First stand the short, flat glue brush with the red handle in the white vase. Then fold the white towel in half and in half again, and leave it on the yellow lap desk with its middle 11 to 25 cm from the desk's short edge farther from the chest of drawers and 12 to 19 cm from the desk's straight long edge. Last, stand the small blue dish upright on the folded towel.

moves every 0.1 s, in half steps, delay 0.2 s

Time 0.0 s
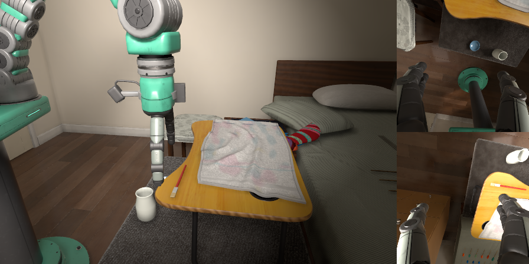C522 R484553353500600500496500600126t500425646i512574647m488574647e426463369 L457546510500600500504500400126t500575645i512426647m488426647e403444508

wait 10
R501502504500504500500t500506500i500494500m500494500
R499506508500510500500t500512500i500489500m500489500
R501512516500518500500i500489500m500489500
R502514520500524500500t500510499i500490499m500490499
R503518526500530500500t500507500i500489500m500489500
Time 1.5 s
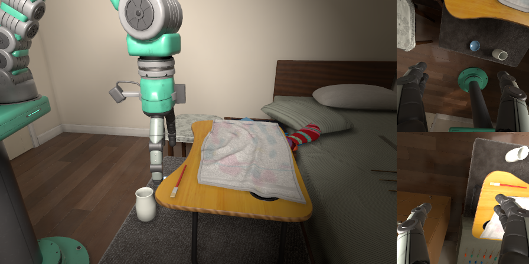C522 R483554354500600500501500600115t500433646i512566647m488566647e426464369 L457546510500600500504500400126t500575645i512426647m488426647e403444508

R501522530500534500500t500506500i500489500m500489500
R502524534500536500500t500505500i500488500m500488500
R500524535500536500500t500506500i500489499m500489499
R500524533500538500500t500507500i500489495m500489495
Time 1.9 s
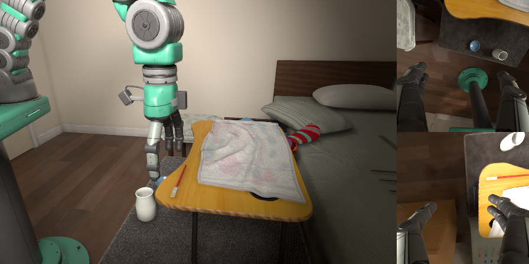C522 R484558360500600500524500597093t500442646i512553647m488553647e427465372 L457546510500600500504500400126t500575645i512426647m488426647e403444508

R500522533500538500500t500508500i500488489m500488489
R502522532500536500500t500509499i500487485m500487485
R504522534500536500500t500509496i500489488m500489488
R502524532500536500500t500509492i500490493m500490493
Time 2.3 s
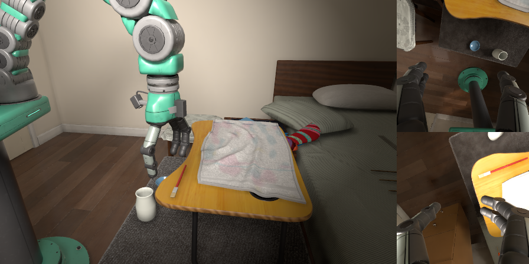C522 R484563367500600500549500587070t500450646i512538640m488538640e428466376 L457546510500600500504500400126t500575645i512426647m488426647e403444508

R502524532500536500500t500509489i500491498m500491498
R500524533500538500500t500512487i500495500m500495500
R500524533500538500500t500511491i500496500m500496500
R500524533500536500500t500509495
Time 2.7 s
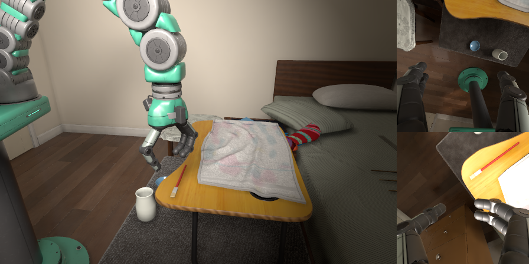C522 R485568374500600500571500571046t500462637i512526631m488526631e429469381 L457546510500600500504500400126t500575645i512426647m488426647e403444508

R502522532502536500500t500506499
R502522534502536498500t500502501
R502524532500536498500t500503500
R502524532500538500500
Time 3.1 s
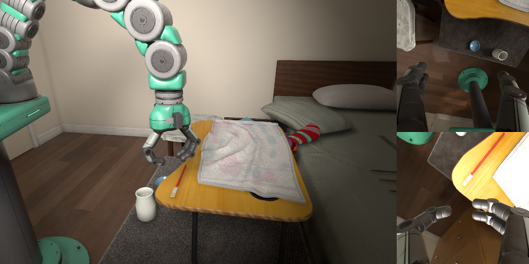C522 R485573381500600500587500549033t500473630i512523631m488523631e431471385 L457546510500600500504500400126t500575645i512426647m488426647e403444508

R502522532500538500500
R502522532500536500500
R502524532500536500500
R502524532500536500500
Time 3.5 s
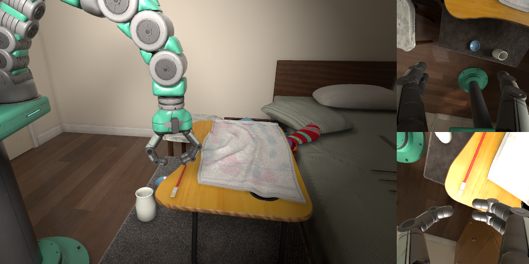C522 R485578387500600500597500524030t500475630i512523631m488523631e432474390 L457546510500600500504500400126t500575645i512426647m488426647e403444508

R502524532500536500500
R501522528500532500500
R500518524500528500500
R499512518500520500500
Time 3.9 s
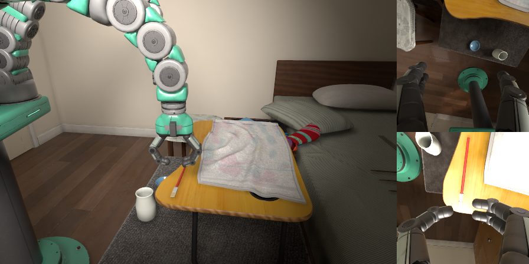C522 R485583394500600500600500497030t500475630i512523631m488523631e433477395 L457546510500600500504500400126t500575645i512426647m488426647e403444508

R500508512500514500500
hold
hold
hold
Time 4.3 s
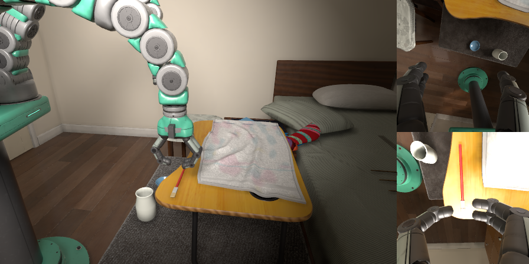C522 R485586398500600500599500484030t500475630i512523631m488523631e434479398 L457546510500600500504500400126t500575645i512426647m488426647e403444508

R498508500
R498518500
R498532502
R500544502502502500500
R498550502
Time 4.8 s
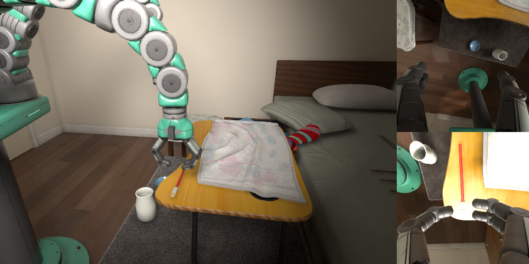C522 R485587398500600500599500484030t500475630i512523631m488523631e435480398 L457546510500600500504500400126t500575645i512426647m488426647e403444508

R498548500500502498500
R498538500
R498526500
R500512500
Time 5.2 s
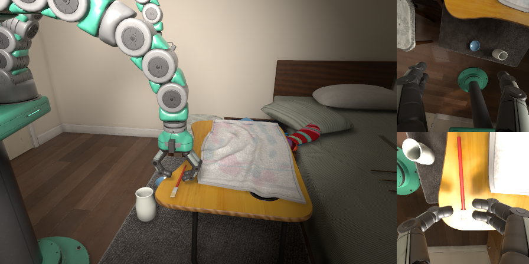C522 R485597398500600500598500483030t500475630i512523631m488523631e437486398 L457546510500600500504500400126t500575645i512426647m488426647e403444508

R500504500
hold
hold
hold
R500504500
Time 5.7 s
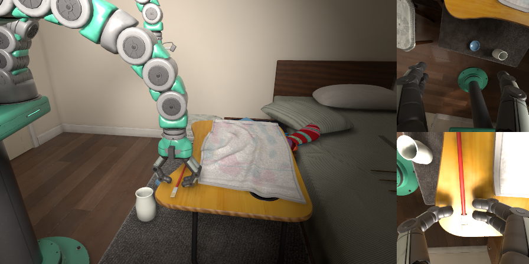C522 R485600398500600500598500482030t500475630i512523631m488523631e437489398 L457546510500600500504500400126t500575645i512426647m488426647e403444508

R500510500
R500512500
R500512500
R502512500
R500500500
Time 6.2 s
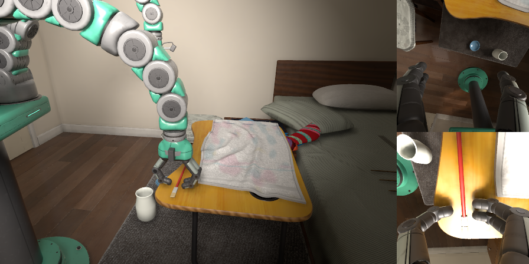C522 R485602398500600500598500482030t500475630i512523631m488523631e438490398 L457546510500600500504500400126t500575645i512426647m488426647e403444508

hold
hold
hold
hold
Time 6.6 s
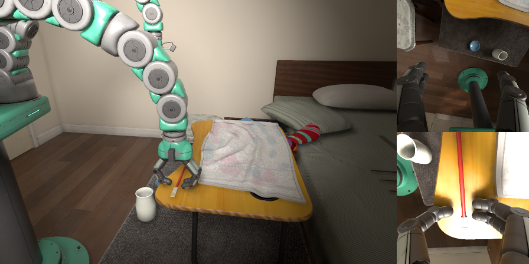C522 R485602398500600500598500482030t500476629i512523630m488523630e438490398 L457546510500600500504500400126t500575645i512426647m488426647e403444508

hold
Rt500503500i500497500m500497500
Rt500504500i500495500m500495500
Rt500504500
Rt500504500i500495500m500495500
Ri500495500m500495500
Rt500503500i500495500m500495500
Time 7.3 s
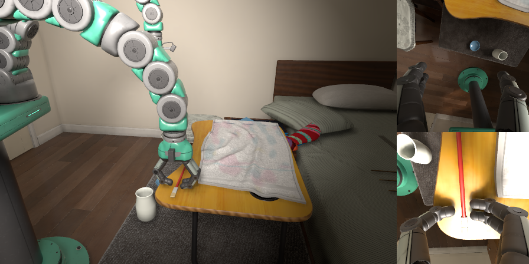C522 R485602398500600500598500482022t500479629i512519630m488519630e438490398 L457546510500600500504500400126t500575645i512426647m488426647e403444508

Rt500503500i500495500m500495500
R500502500t500504500i500495500m500495500
Rt500504500i500495500m500495500
Rt500504500i500495500m500495500
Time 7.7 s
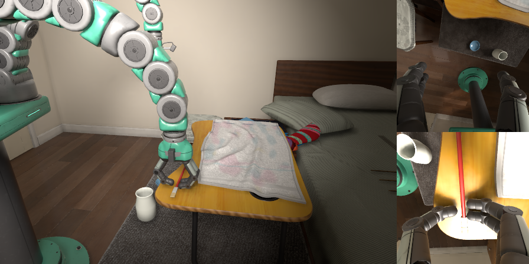C522 R485602398500600500598500482013t500483629i512513630m488513630e438490398 L457546510500600500504500400126t500575645i512426647m488426647e403444508

Rt500504500i500495500m500495500
Rt500504500i500495500m500495500
Rt500504500
Rt500500499i500500499m500500499
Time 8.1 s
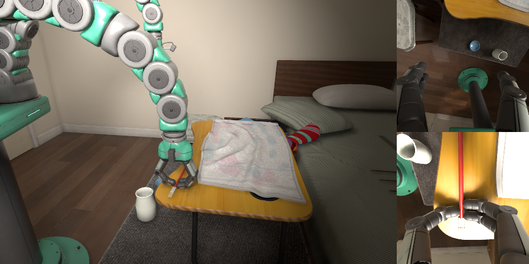C522 R485602398500600500598500482003t500487629i512508630m488508630e438490398 L457546510500600500504500400126t500575645i512426647m488426647e403444508

R500502500t500502498i500499498m500499498
hold
Rt500503499i500497499m500497499
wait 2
Rt500503499
hold
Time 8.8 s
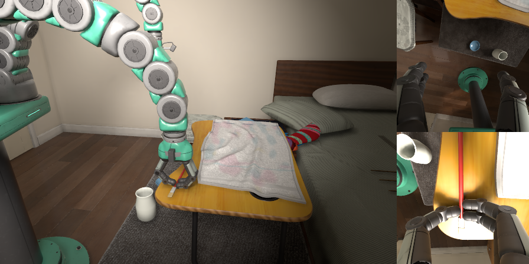C522 R485602398500600500598500482001t500488629i512507630m488506630e438490398 L457546510500600500504500400126t500575645i512426647m488426647e403444508

hold
R500498500
R500494500
R500488500
R500482500
R500470500t500505498i500496499m500497499
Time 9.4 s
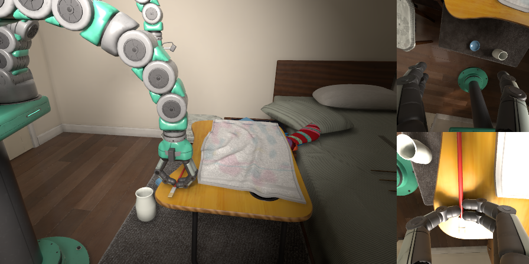C522 R485602398500600500598500482001t500488629i512507630m488506630e438490398 L457546510500600500504500400126t500575645i512426647m488426647e403444508

R500460502
R497454505499496496500t500506497i500496498m500496498
R492452510499490492500
R488454514496484489500i500495497m500495497
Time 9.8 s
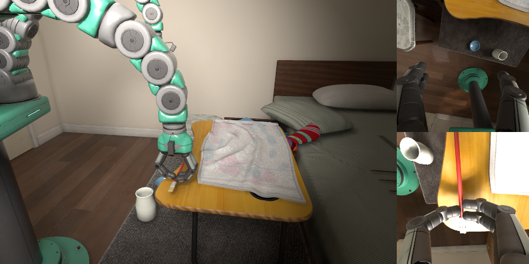C522 R485596398501600500598499482001t500488630i512506631m488506631e436485398 L457546510500600500504500400126t500575645i512426647m488426647e403444508

R485462521493480485500
R480472526493476481500
R481472528494472477500
R477478529492472477500
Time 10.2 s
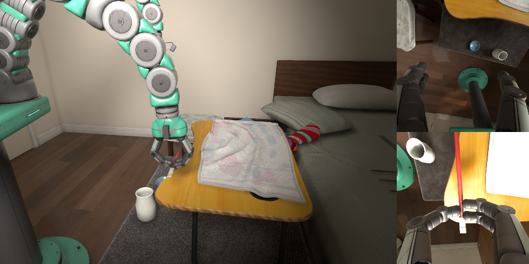C522 R483587401509600498599491493001t500488630i512506631m488506631e429475401 L457546510500600500504500400126t500575645i512426647m488426647e403444508

R477478529490472477500
R479478528488472478500
R479478528488472478500
R477478529486472478500
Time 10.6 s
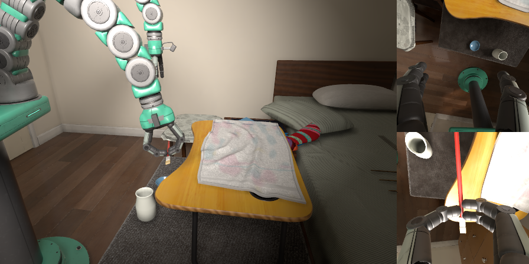C522 R479581407527596495596474514001t500488630i512506631m488506631e419467408 L457546510500600500504500400126t500575645i512426647m488426647e403444508

R479478528486474476500
R479478528484474477500
R479478530484474479500
R479480530482476479500
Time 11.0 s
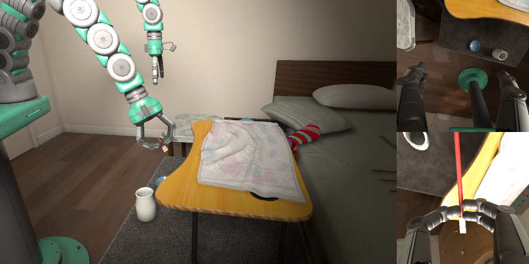C522 R474577413544590493585461536001t500488630i512506631m488506631e408462419 L457546510500600500504500400126t500575645i512426647m488426647e403444508

R479478528480478477500
R479480528478478478500
R481482528478478478500
R478494526476478478500
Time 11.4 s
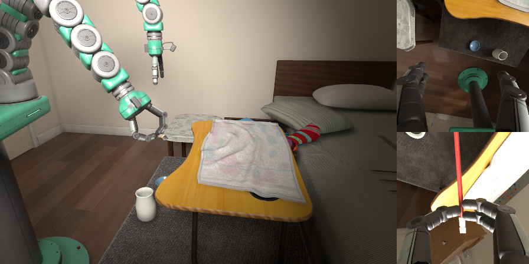C522 R470572419559580491570455556001t500488630i512506631m488506631e395463435 L457546510500600500504500400126t500575645i512426647m488426647e403444508

R480506526476480478500
R482524522474482478500
R486536523474482478500e431632590
R487548519474484478500e434644575
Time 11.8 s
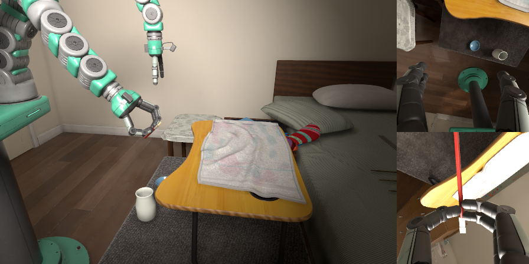C522 R466570424573567488552456573001t500488630i512506631m488506631e380475454 L457546510500600500504500400126t500575645i512426647m488426647e403444508

R487554519474484478500e438646560
R485560521472486479500e452634547
R488560523472486479500e468614538
R487560517472488479500e479602530
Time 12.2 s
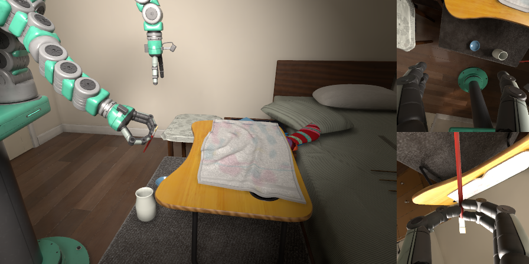C522 R464579429584552487536464586001t500488630i512506631m488506631e366504470 L457546510500600500504500400126t500575645i512426647m488426647e403444508

R487558517471490477500e488594524
R487560517469492477500e510580523
R487560517470492479500e536566520
R488550510474494480500e541560511
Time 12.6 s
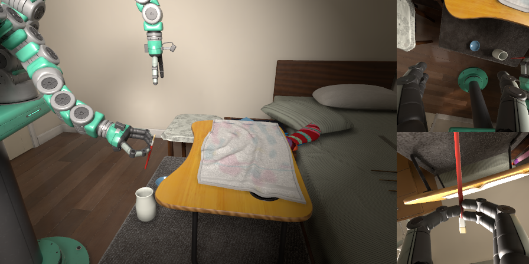C522 R461591433593535486522479595001t500488630i512506631m488506631e361527477 L457546510500600500504500400126t500575645i512426647m488426647e403444508

R491540508477494484500
R494532509484494489500
R497520507490496492500
R498510500495498495500
